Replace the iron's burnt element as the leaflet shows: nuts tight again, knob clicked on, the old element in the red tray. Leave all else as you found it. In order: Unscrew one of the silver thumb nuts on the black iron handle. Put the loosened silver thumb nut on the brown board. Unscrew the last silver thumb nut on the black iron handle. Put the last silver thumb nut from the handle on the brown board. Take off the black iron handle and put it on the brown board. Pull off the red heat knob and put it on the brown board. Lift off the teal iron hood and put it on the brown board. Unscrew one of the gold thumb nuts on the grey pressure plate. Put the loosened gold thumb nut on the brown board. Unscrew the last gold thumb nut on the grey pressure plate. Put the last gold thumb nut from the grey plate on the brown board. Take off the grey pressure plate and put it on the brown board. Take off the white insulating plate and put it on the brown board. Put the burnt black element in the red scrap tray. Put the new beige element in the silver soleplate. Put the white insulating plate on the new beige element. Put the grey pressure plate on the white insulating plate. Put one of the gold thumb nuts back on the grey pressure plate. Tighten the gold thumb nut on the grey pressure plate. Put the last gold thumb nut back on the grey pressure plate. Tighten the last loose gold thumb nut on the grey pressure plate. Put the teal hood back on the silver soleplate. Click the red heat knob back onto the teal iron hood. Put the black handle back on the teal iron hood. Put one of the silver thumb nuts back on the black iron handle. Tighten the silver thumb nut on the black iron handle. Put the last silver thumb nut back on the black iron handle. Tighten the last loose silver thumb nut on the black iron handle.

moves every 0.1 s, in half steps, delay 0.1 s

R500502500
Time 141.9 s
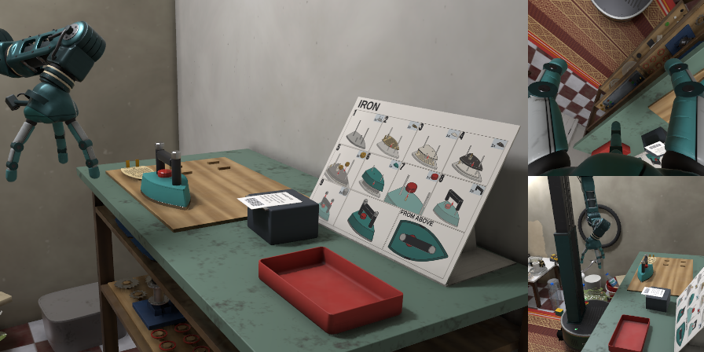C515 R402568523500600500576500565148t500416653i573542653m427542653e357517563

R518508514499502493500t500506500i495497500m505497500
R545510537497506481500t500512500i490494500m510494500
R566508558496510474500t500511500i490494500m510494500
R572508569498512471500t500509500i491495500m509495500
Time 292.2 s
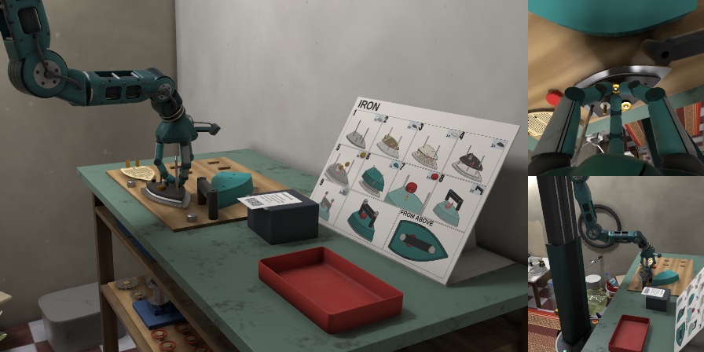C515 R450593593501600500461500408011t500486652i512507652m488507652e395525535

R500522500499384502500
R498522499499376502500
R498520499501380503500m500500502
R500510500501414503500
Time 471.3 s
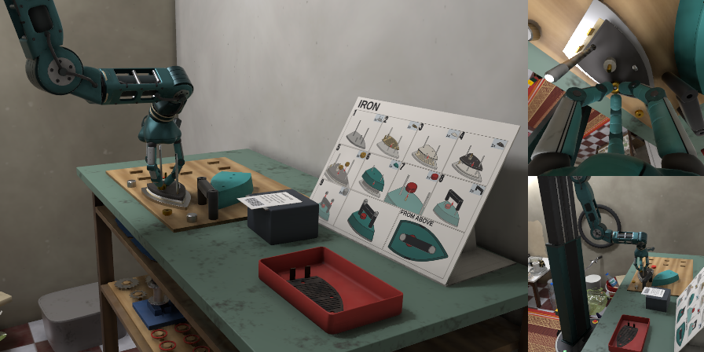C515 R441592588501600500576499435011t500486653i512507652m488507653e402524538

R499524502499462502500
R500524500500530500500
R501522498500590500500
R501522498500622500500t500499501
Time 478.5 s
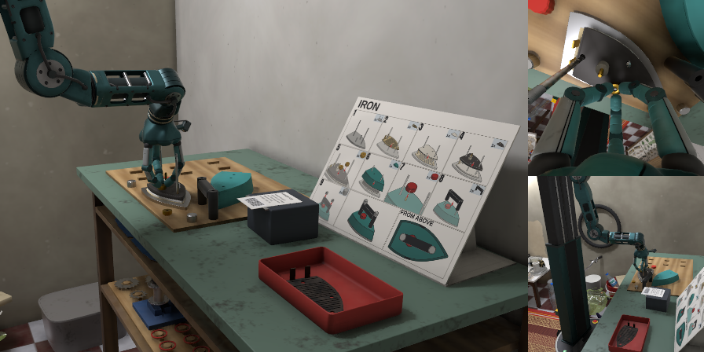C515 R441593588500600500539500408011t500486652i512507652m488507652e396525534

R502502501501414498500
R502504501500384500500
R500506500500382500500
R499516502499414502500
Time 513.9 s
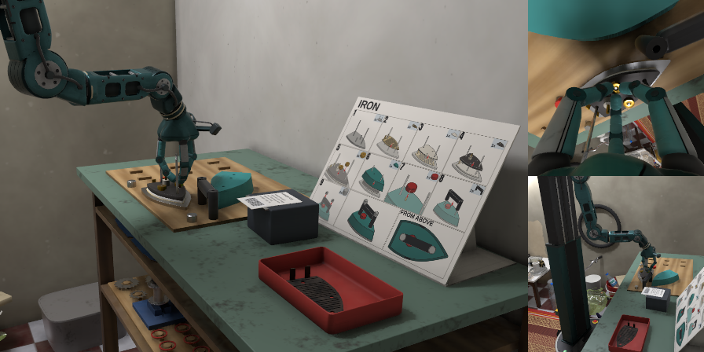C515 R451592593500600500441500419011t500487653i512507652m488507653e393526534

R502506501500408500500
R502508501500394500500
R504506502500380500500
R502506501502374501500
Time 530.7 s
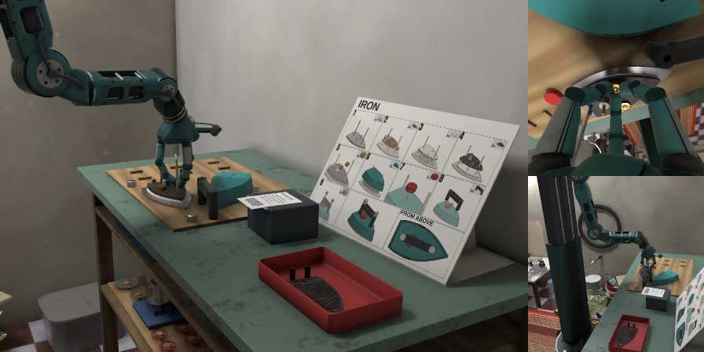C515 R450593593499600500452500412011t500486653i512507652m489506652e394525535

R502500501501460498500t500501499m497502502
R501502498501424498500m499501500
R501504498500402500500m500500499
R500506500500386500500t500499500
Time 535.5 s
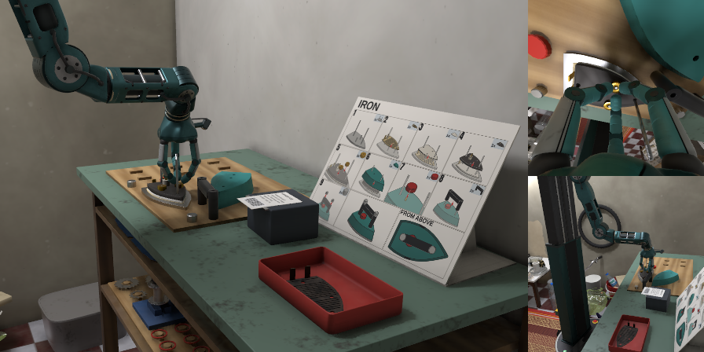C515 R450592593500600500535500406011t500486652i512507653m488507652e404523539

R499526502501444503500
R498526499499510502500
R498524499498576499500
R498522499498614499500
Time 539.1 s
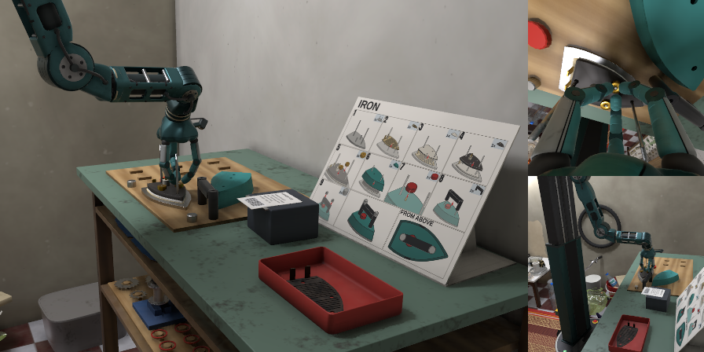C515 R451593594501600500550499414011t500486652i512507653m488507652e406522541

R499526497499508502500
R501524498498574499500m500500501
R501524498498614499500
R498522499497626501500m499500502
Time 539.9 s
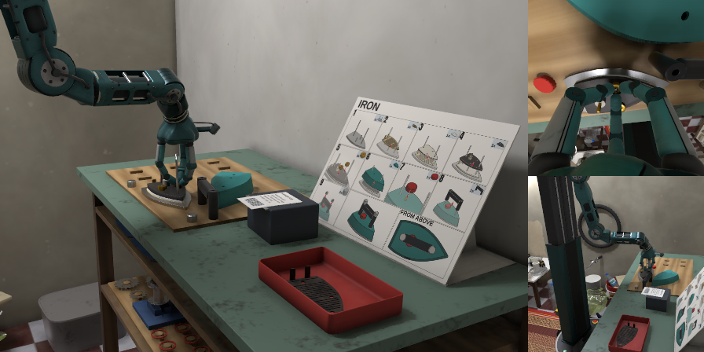C515 R450593594500600500472500404010t500488651i513507653m489506652e396525535

R502502501500536500500i499499499m497502502
R504500502501484498500
R502502501501440498500t500497501i499500500
R501504498501412498500t500500499m500500499
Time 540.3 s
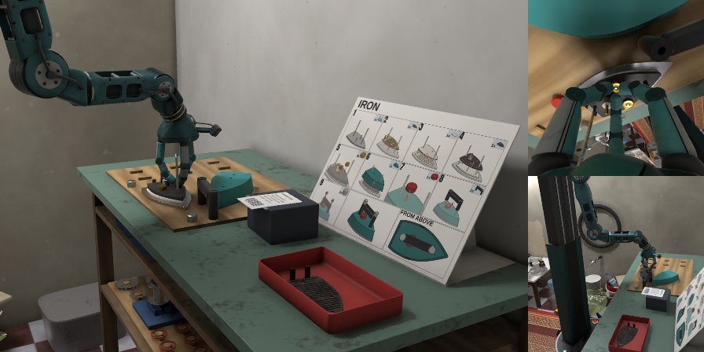C515 R451593594499600500450500413011t500486653i512507652m487507654e394526534

R501504498500394500500t500501499
R502504501500382500500m501499499
R504506502500376500500
R504510502502386501500
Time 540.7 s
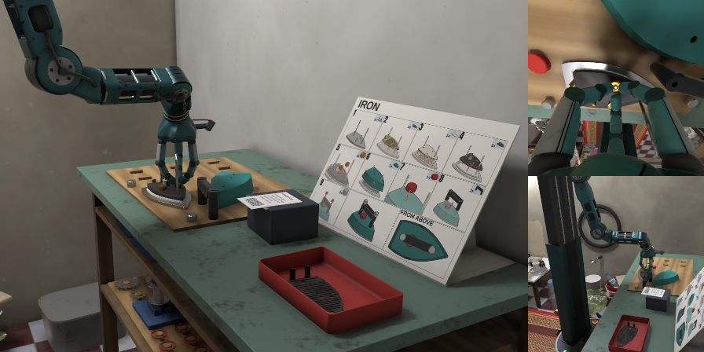C515 R450592593500600499519499402011t500486652i512507653m488507653e401524538

R502520501502422501500
R500526500500474500500
R500524500498544499500
R500524500497598501500
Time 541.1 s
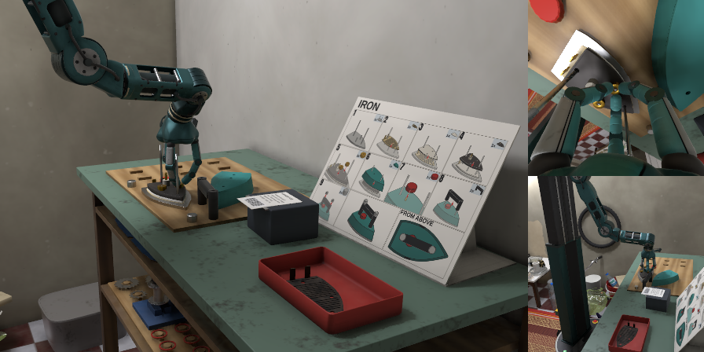C515 R451593594500600501568500427011t500486652i512507652m488507652e410520544

R498524499499622502500i501500501
R497524501500624500500
R500522500498612499500
R500524500498602499500
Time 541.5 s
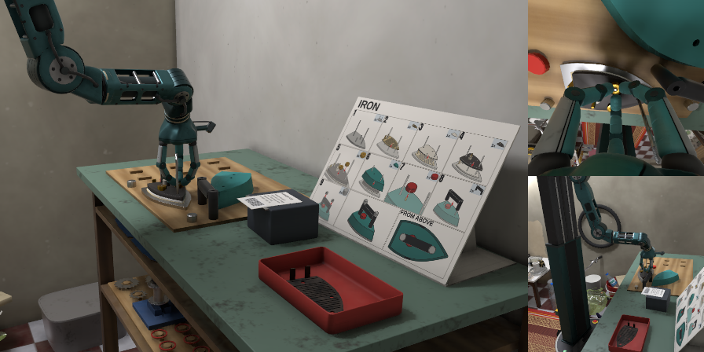C515 R451593593500600500499500400011t500487651i512507653m488507652e400524537

R500516500501582498500t500498502i499500499m500500501
R500502500501554498500
R503496499501530498500t500496503m500500501
R502496501i499499499
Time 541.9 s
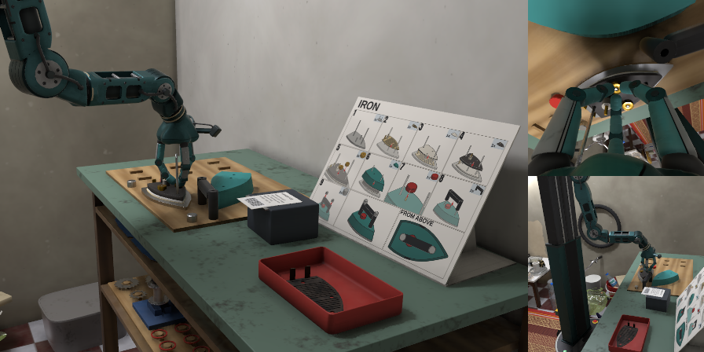C515 R450593594499600500446500416011t500488652i513507653m488507653e394526534

R500500500t500499500i499500500
Rt500501499m500500499
hold
R502502501500488500500t500496499i504502500m496502499
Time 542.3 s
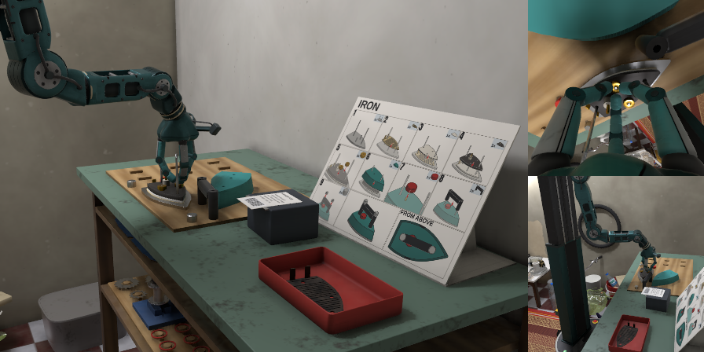C515 R451592593500600500441500419012t500485653i512507652m488507653e393526534

R502496501500464500500t500493500i506504500m493504500
R502492501500458500500
R500498500500474500500
hold
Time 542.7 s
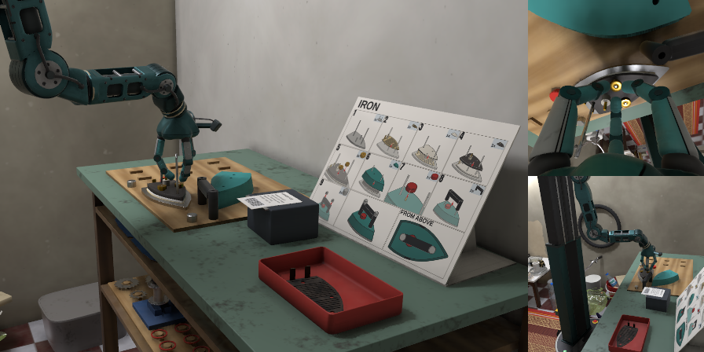C515 R451590594500600500458500409023t500480653i517510652m483510652e394526534

hold
hold
hold
R498512499500460500500t500506500i496498500m504498500
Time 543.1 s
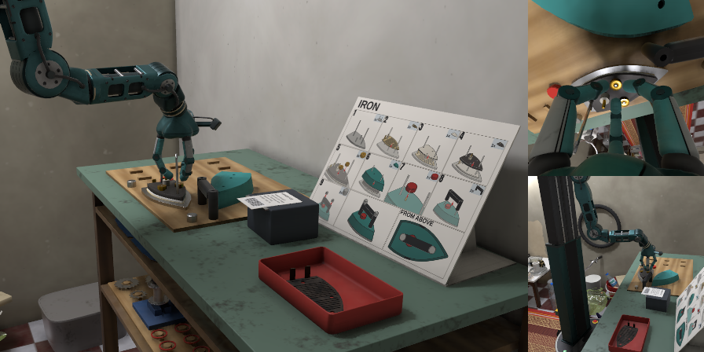C515 R451590594500600500461500408026t500479653i518510652m481511652e394526534

R496518498498418499500
R498518499500398500500t500506500i496498500m504498500
R502518501500396500500i496498500m504497500
R504514502502396501500t500508496i491495495m509495495
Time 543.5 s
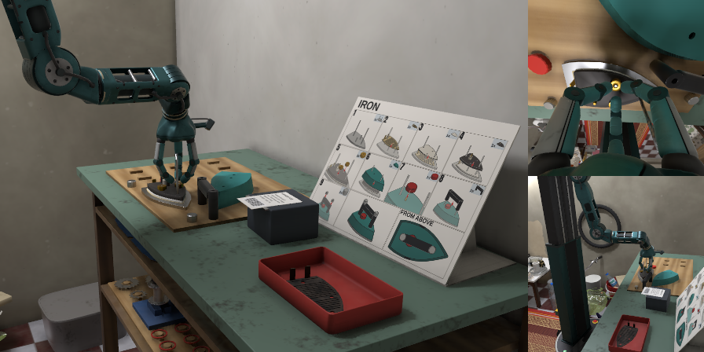C515 R450592593501600500515500401016t500485653i514508652m485509652e399525537

R502510501501400503500t500501500i498499500m502499500
R500516500499426502500m500500501
R500524500500466500500
R498526499500532500500
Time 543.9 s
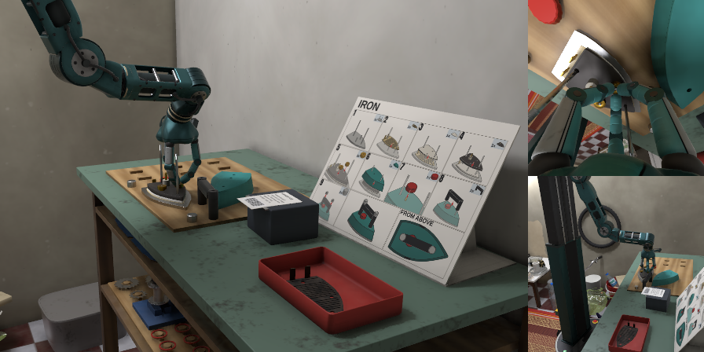C515 R451593593500600500568500427007t500488652i509505650m488507652e409521543

R498526499497590501500t500497501i504502503
R498526499497622501500i505503503
R496526498497626501500t500496501
R496524498500616500500i506504504
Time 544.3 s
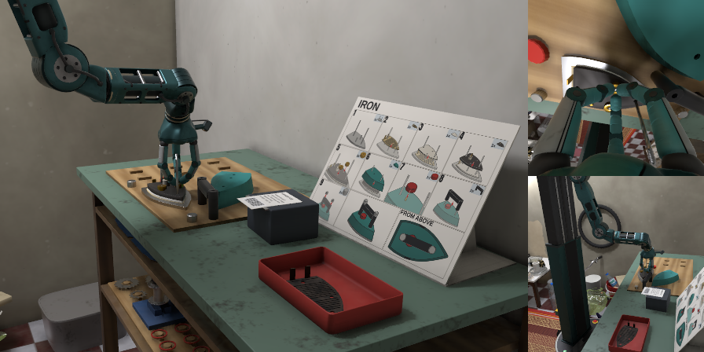C515 R451593594500600500504499400007t500488651i508505650m488507652e400524537

R496524498500604500500t500495502i507504505
R496520498500588500500i508505506
R496508500502560501500i510506506
R497500501500520500500
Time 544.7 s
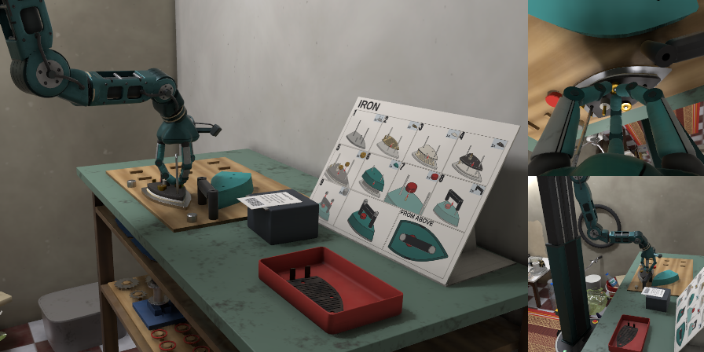C515 R451593594500600500449500414010t500484653i508505650m488507652e395525535

R498502499500470500500t500502500i510506505
R499504497501432498500t500502499i509505504
R502504496503406499500t500502499i500500499
R503504499500388500500i495497497
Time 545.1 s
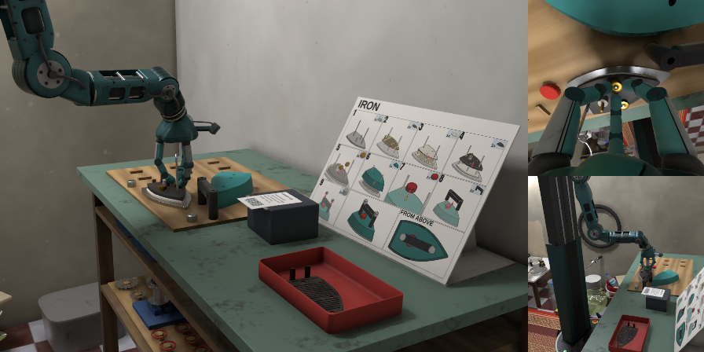C515 R450593593500600499474499404016t500485653i518510656m488507653e395526535

R504506502500378500500
R503506503502374501500i496498498
R503512503502396501500
R502522501502434501500
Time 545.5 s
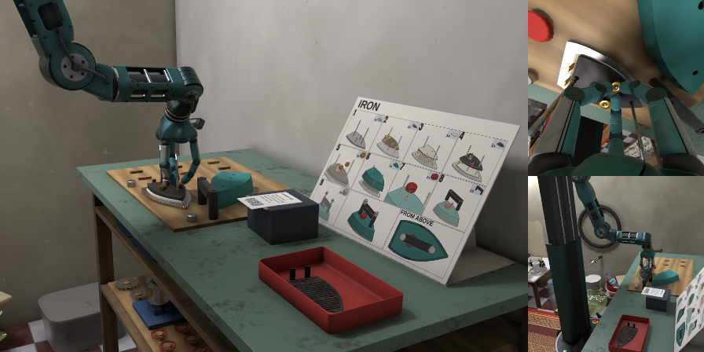C515 R450593594500600500556500417012t500486652i513507653m488507653e405522540

R499526497499496502500
R499524497497564501500
R499524497497610501500i500500501
R496524498497626501500t500504499i497498499m504498499
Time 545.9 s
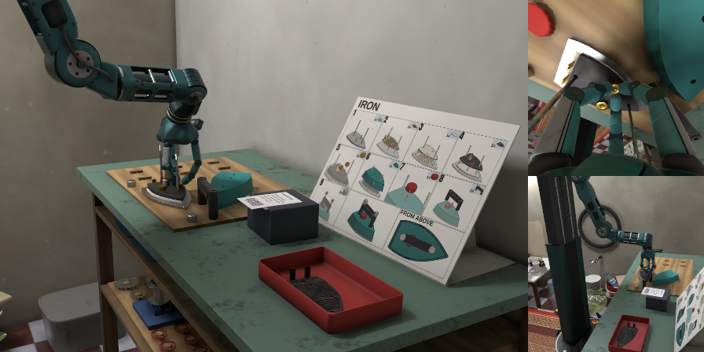C515 R451594593500600500546500411011t500485652i511507651m488507652e408521542

R496522500500620500500t500509496i491495495m510494495
R496522498500608500500t500505498i494497497m506496497
R497522501500598500500t500503499i494497497m507496497
R497514501500576500500t500504498i493496497m507496497
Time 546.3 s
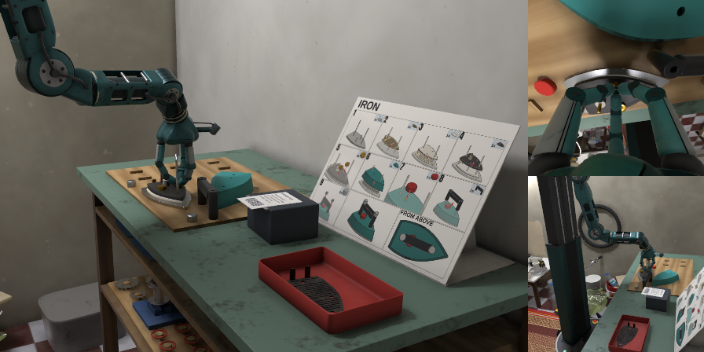C515 R450593593500600500468500405007t500489651i511506651m489506651e397525536

R498502499501546498500t500505498i492495496m508495496
R498500499501496498500t500506497i491495495m509495495
R500500500500446500500t500507496i490494494m510494494
R500500500500416500500t500506498i492495496m507496496
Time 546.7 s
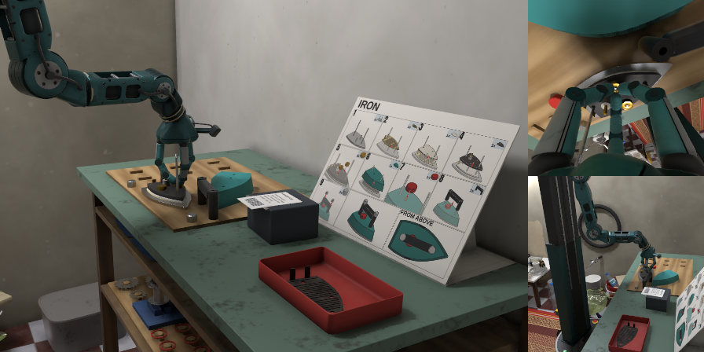C515 R450593593500600500453500412007t500488651i511506652m490506651e393526534

R500502500501398498500t500506497
R502504501501382498500t500495503i504502503m494504504
R504506502502374501500t500495502
R504508502501380503500
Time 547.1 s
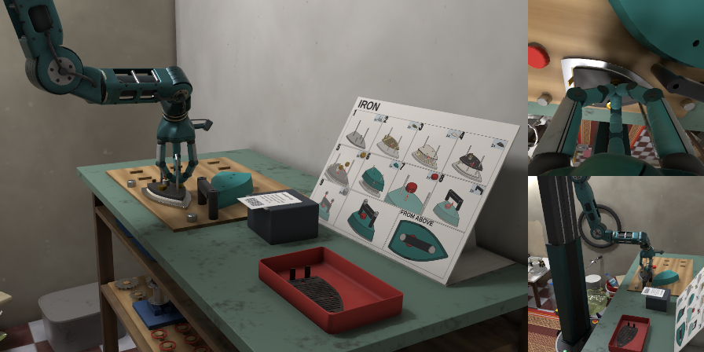C515 R450592593501600500526499404004t500489652i509505651m492505651e400524537

R502518501499414502500
R502526501i502501500
R498526499500530500500
R496526498498590499500i504502502
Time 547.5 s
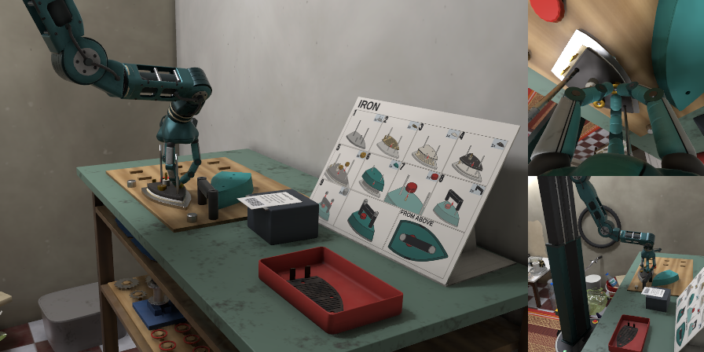C515 R451593594500600501567500426008t500486652i509505650m488507652e410520544

R496526498497620501500i505503503
R496526498499626502500i506503504m499501501
R496524498500616500500
R496524500500604500500i507504505
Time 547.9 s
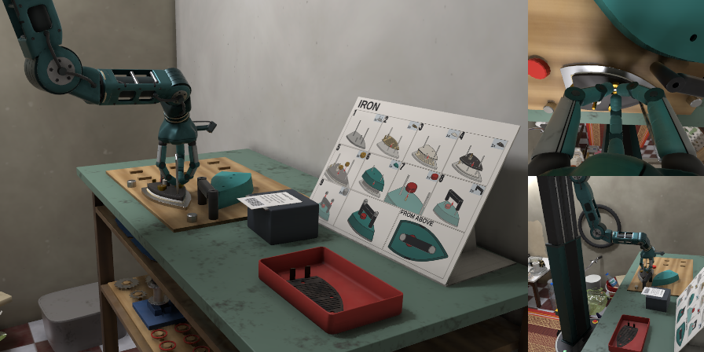C515 R451593593500600500493500400008t500487652i509505650m488507652e400524537

R496520500500586500500i508505505
R496506500500562500500m499501502
R496498498500536500500i509505505
R499498497i509505505
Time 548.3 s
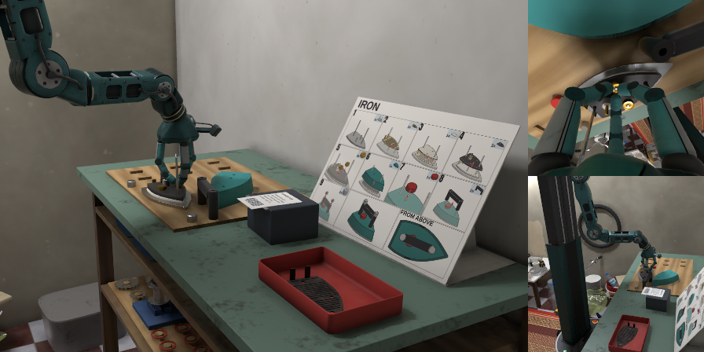C515 R450593594500600500444500417011t500486652i511506652m487507653e394526534

Ri502501501m501499499
Ri496498498
Ri495497497
R499504502500492500500t500496500i500500498m497502500
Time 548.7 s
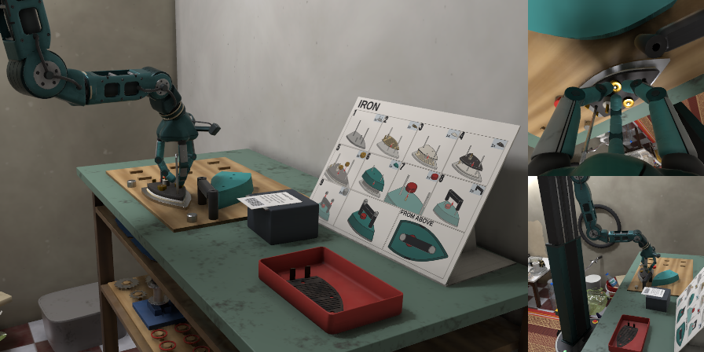C515 R450592593500600500441500419013t500486652i515509654m488507653e393526534

R499496502500468500500t500493500i505503499m494504500
R502492501500456500500i505503500
R502496501500470500500
hold
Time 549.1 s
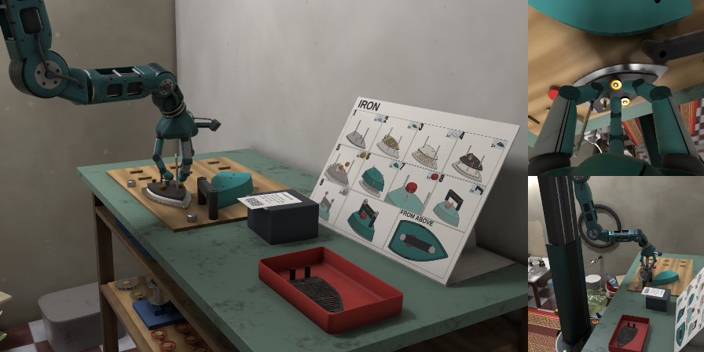C515 R450590594500600500459500409024t500480652i518510653m483510652e394526534

hold
hold
hold
R508478501t500496500i504502500m496502500
R523454503t500490500i508505500m491505500
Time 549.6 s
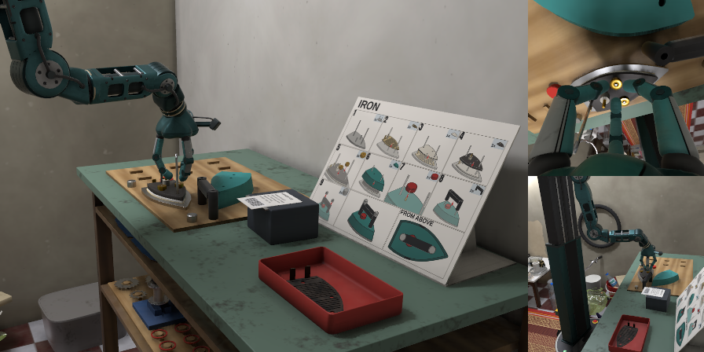C515 R450590594500600500461500408025t500479652i518511653m482510653e394526534

R552458512500498500500t500485500i513507500m487507500
R576482516500496500500t500483500i515509500m485509500
R591508521500494500500t500483500i516509500m484509500
R593528522500492500500t500483500i516509500m484509500
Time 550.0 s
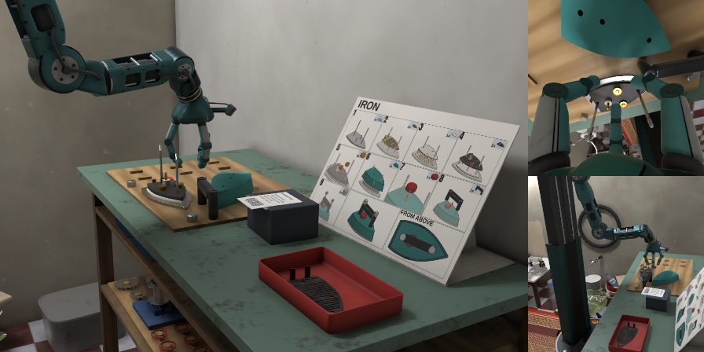C515 R462582596500600500462500407059t500461653i532519653m468519653e401524539

R589536522500492500500t500483500i516509500m484509500
R579534520500492500500t500482500i516509500m484509500
R567530517501494498500t500484500i515509500m485509500
R553526513501496498500i510506499
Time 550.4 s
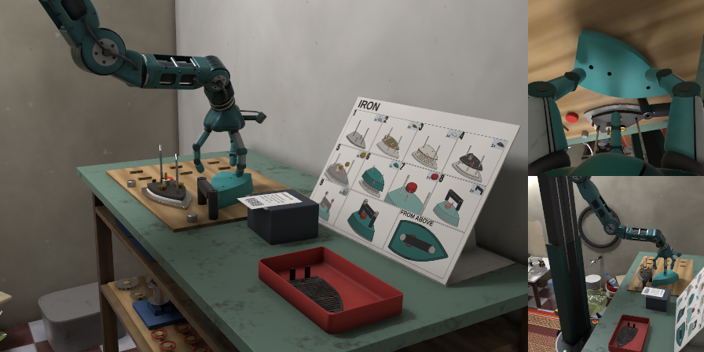C515 R480588601499600500468499405103t500439653i552530653m448530653e418516548

R531518505
R511510500
hold
hold
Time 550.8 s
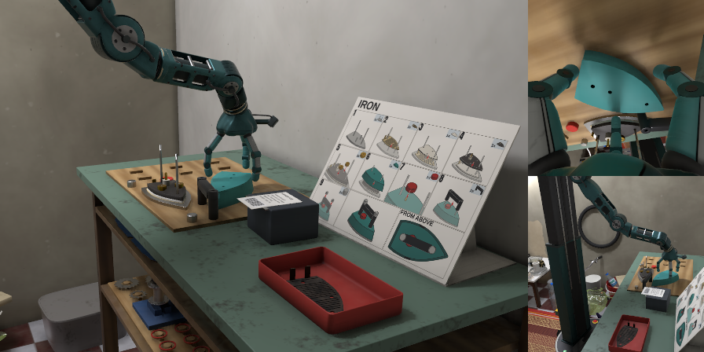C515 R485590602500600500469500405120t500432653i559534652m441534653e427510552

hold
hold
hold
Rt500490500i489494500m491505499
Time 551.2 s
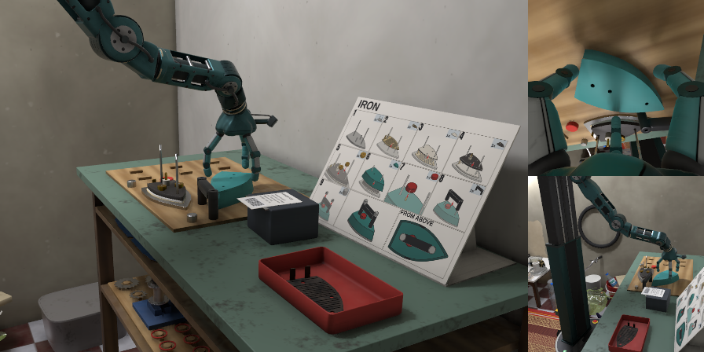C515 R485590602500600500469500405120t500432653i559534652m441534653e427510552

hold
Rt500490500
hold
hold
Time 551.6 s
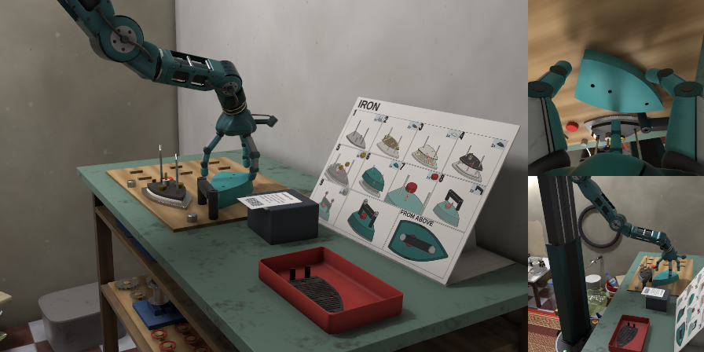C515 R485590602500600500469500405127t500419653i549528652m432539652e427510552

hold
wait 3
R498524499
R497542501
R499546502
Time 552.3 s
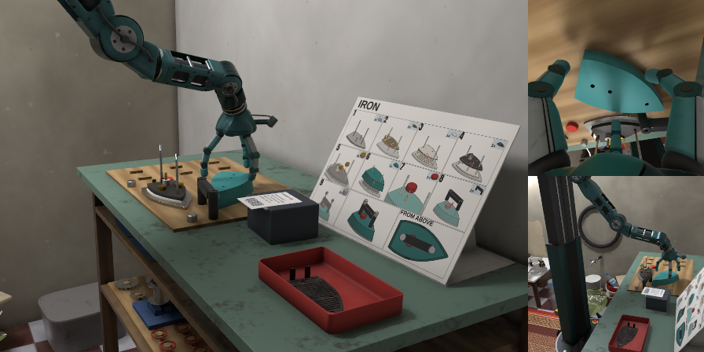C515 R485591602500600500469500405127t500419653i549528652m432539652e427509552

R501534503
R500522500
hold
hold
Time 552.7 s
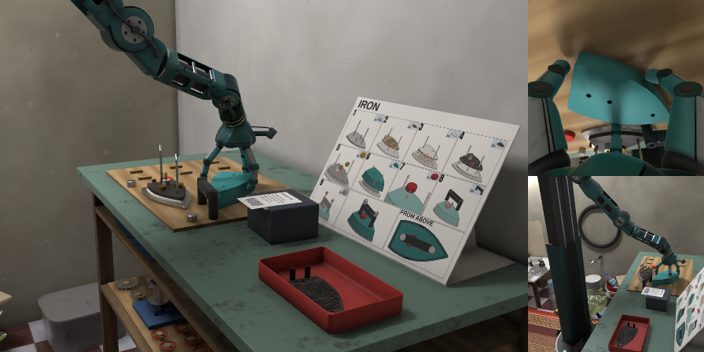C515 R485597602500600500469500405127t500419653i549528652m432539652e432505555

hold
Rt500507500i497499500m503498500
Rt500510499i496497500m505497500
Rt500509499i496497500m505497500
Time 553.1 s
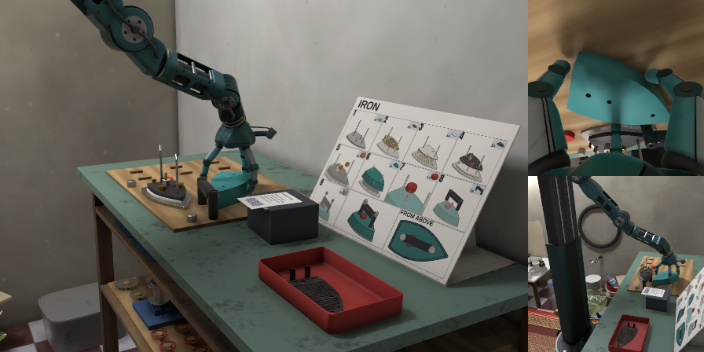C515 R485597602500600500469500405125t500421653i548528652m433539652e432505555

Rt500504500i496497500m505497500
Rt500499500i496497500m505497500
Ri496497500m505497500
Ri499500500m501500500
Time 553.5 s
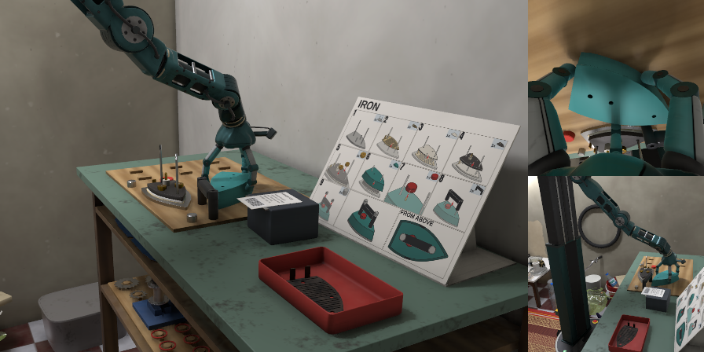C515 R485597602500600500469500405111t500428652i543525652m439535652e432505555

Rt500510501i494496500m508496502
Rt500516501i487492498m515491502
Rt500519501i481489496m521488501
Rm521488501
Rt500516501m522488501
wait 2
R500506500
R500498500
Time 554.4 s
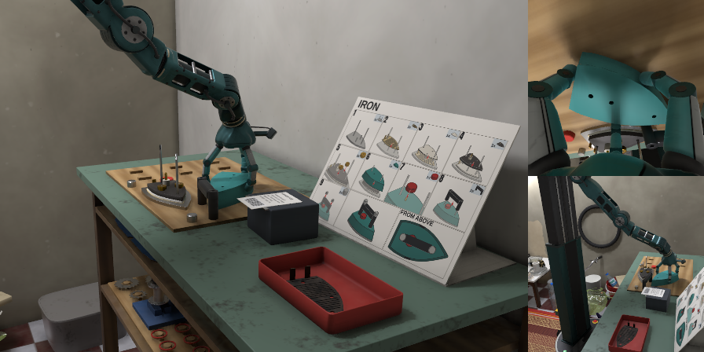C515 R485597602500600500469500405106t500432653i541524652m440534652e432505555

R500488500
R500476500
R500470500i482491496m522489501
R500480500i482491496m522489501
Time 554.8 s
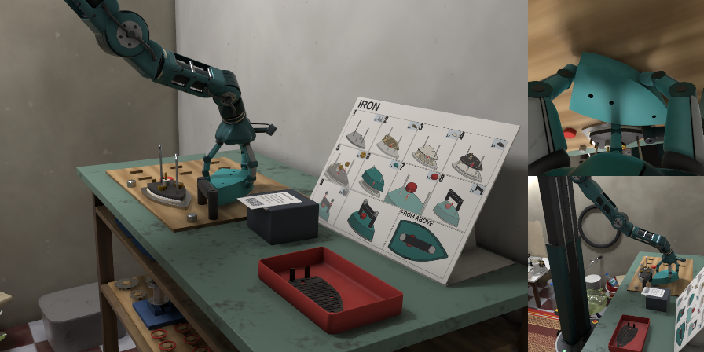C515 R485594602500600500469500405106t500432653i541524652m440534652e429508553

R500494500i482491496m522489501
Ri482492497m522489501
Ri482492497m522489501
Ri482492497m522489501
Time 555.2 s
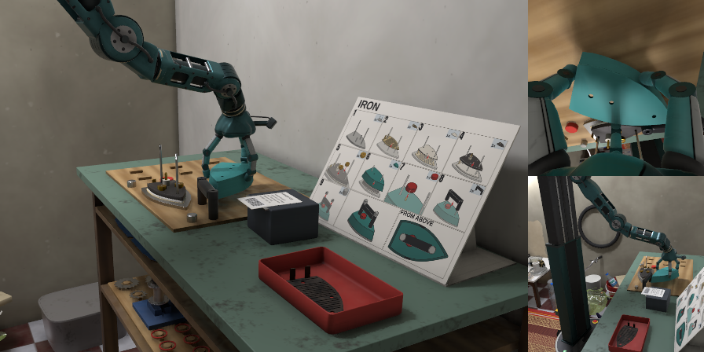C515 R485591602500600500469500405106t500432653i541524652m440534652e427510552

Ri482492496m522489501
Ri481492496m522489501
Ri481492496m522490501
R500500500500498500500i481493496m522490501
R498476499500490500500i481493496m522490501
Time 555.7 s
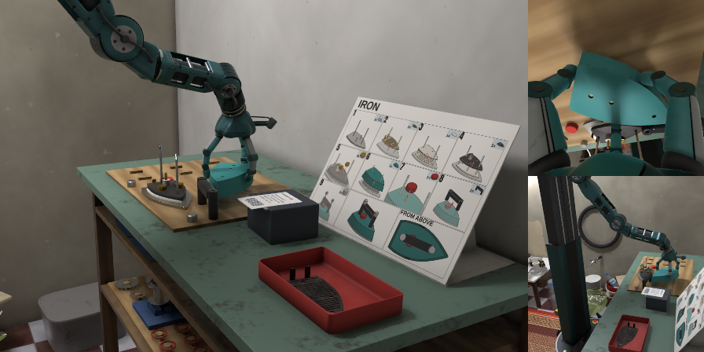C515 R485591602500600500469500405106t500432653i541524653m440535652e427510552

R495448498500480500500i481493496m522490501
R481422498500472500500i481493496m522490501
R464414497500466500500i481493496m522490501
R441420496499462502500i481493496m522490501
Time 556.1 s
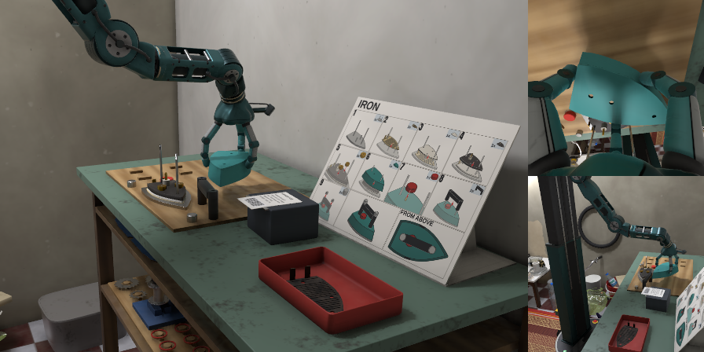C515 R483580602501600500481500402106t500432653i541524652m440535652e424512550

R421434495499462502500i481493496m522490501
R406452495499462502500i481494496m522490501
R398466494497462501500i481494496m523490501
R396476493497462501500i481494496m523491501
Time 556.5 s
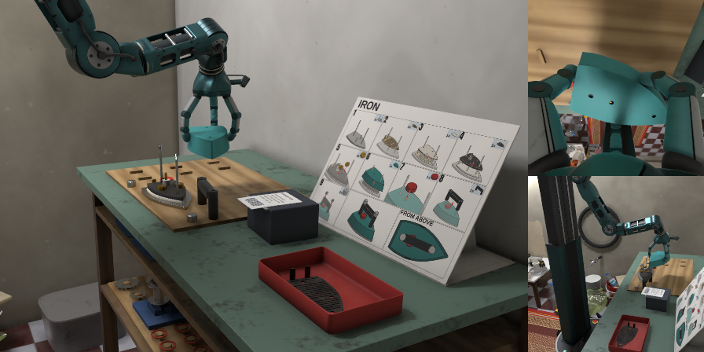C515 R469565601501600501507500400106t500432653i541524652m440535652e415518546

R402486494499466502500i481494496m522491501
R419502495499472502500i480494496m522491501
R441520496498478504500i480494496m523491501
R466542498498484504500t500515501i480494496m523491501
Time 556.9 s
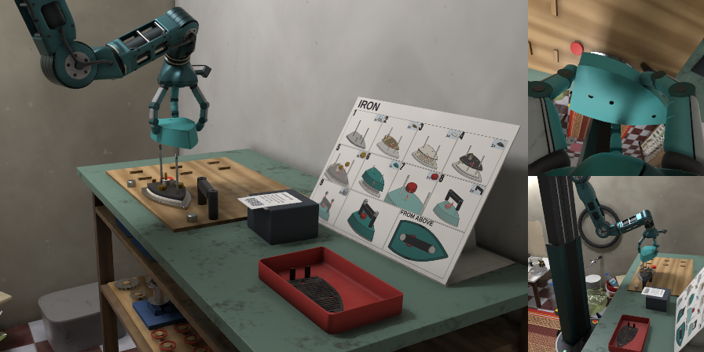C515 R449561599502600500531500405106t500432653i541524652m440535652e405522542

R485558500499490502500i480495496m523491501
R496560500i480495496m523491501
R500552500i480495496m523491501
R500532500t500514501i480495496m523491501
